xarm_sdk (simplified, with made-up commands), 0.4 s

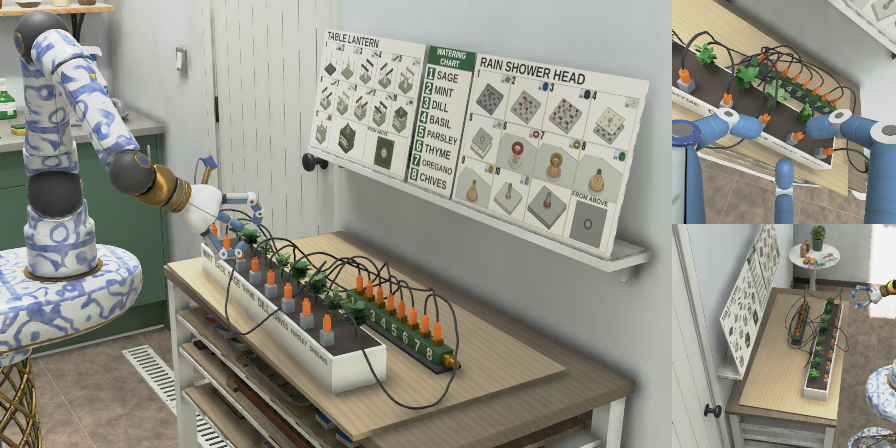R 305 -378 1108, 83 -4 -56, -5 -100 1, 44, tips 0 -30 133, 26 15 133, -26 15 132. Base. Camera -369 -1752 1623, 50 81 -31, 85 -53 0
arm.set_servo_cartesian([305.4, -378.1, 1108.5, 179.1, -56.2, -2.0])
arm.set_gripper_position(265)
arm.move_thumb(0.0, -30.2, 132.5)
arm.move_index(26.3, 15.1, 132.9)
arm.move_middle(-25.8, 15.3, 132.3)
base.move(0.0, 0.0, 0.0)

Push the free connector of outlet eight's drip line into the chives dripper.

arm.set_servo_cartesian([294.5, -378.6, 1162.6, 180.0, -51.3, -2.7])
arm.move_thumb(0.0, -30.5, 133.0)
arm.move_index(26.3, 15.1, 133.0)
arm.move_middle(-26.3, 15.5, 132.2)
base.move(0.1, 0.2, 0.0)
